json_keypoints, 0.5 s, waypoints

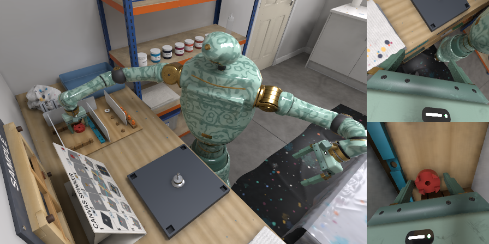R 375 -691 24, -1 -1 -100, 91 -41 0, 76. L 360 411 274, 15 -54 -83, -96 -27 1, 110. Base. Camera 977 171 934, -68 -26 -68, -39 92 4
{"right": {"points": [375.8, -690.2, 143.8, 331.2, -671.5, 24.0, 418.9, -711.1, 23.7]}, "left": {"points": [343.1, 476.0, 373.6, 297.9, 393.2, 274.9, 423.0, 428.5, 273.7]}, "base": [0.0, 0.0, 0.000]}

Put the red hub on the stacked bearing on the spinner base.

{"right": {"points": [375.9, -690.2, 142.5, 342.7, -676.7, 22.6, 407.6, -706.0, 22.5]}, "left": {"points": [343.1, 476.0, 373.4, 298.0, 393.2, 274.8, 423.1, 428.6, 273.6]}}
